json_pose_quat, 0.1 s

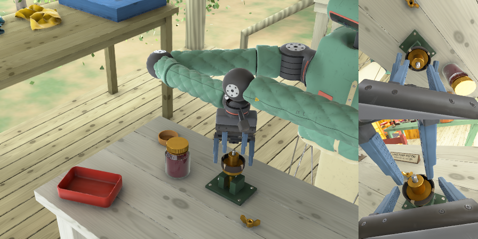R 723 -17 109, 69 56 -45, 63 -77 0, 91. L 725 -15 152, 0 0 -100, 63 -78 0, 42. Camera 1557 630 902, -58 -61 -53, -72 69 0
{"right": {"position": [0.723, -0.017, 0.109], "rotation": [0.174, -0.803, -0.287, -0.493], "gripper": 0.091}, "left": {"position": [0.725, -0.015, 0.152], "rotation": [0.000, -0.943, -0.333, -0.001], "gripper": 0.042}}

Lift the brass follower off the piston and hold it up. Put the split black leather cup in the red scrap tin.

{"right": {"position": [0.723, -0.016, 0.109]}, "left": {"position": [0.725, -0.014, 0.131], "rotation": [0.000, -0.942, -0.334, 0.003]}}
